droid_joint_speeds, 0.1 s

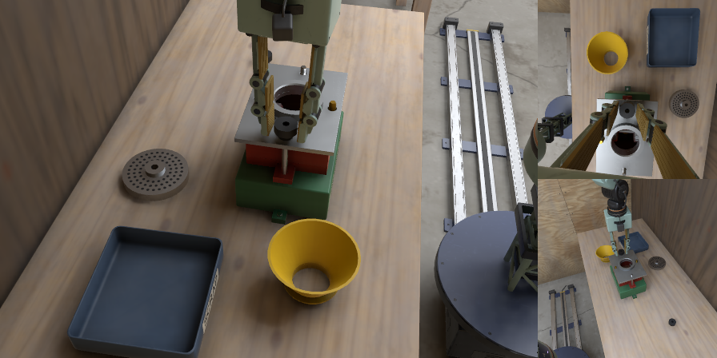R joints -31 34 110 0 36 127, 640 364 1012, 0 0 -100, 100 -10 0, 44. Torso joints 164. Camera 543 1009 1555, 13 -69 -72, -98 -19 1

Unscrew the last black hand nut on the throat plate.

[0.00, 0.01, -0.02, 0.02, 0.04, 1.49, 0.75, 0.000]
